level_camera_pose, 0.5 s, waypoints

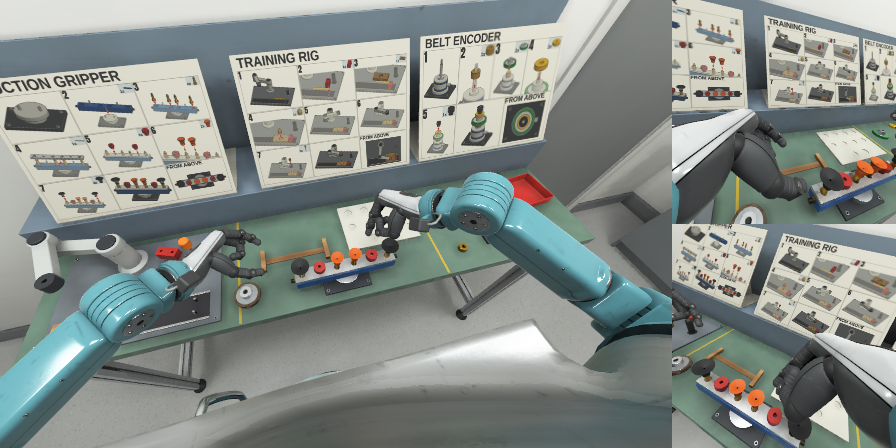R 73 444 298, -44 88 -16, -32 1 95, 0, tips 21 44 80, 17 48 124, 6 44 75. L -162 464 251, 72 67 19, 26 0 -97, 36, tips 15 -11 124, 15 -82 125, 6 -43 74. Base. Head -14 54. Camera 615, 0 81 58, 100 0 0
R518611324456588484468501595000t500500500i500500500m500500500 L459616313572567519526500403036t500500500i500500500m500500500 B500500500 E500500

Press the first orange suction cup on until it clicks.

R531608329438575479468500595000t500501500 L459616313572567519526500403037t500501500 B499500500 E498499
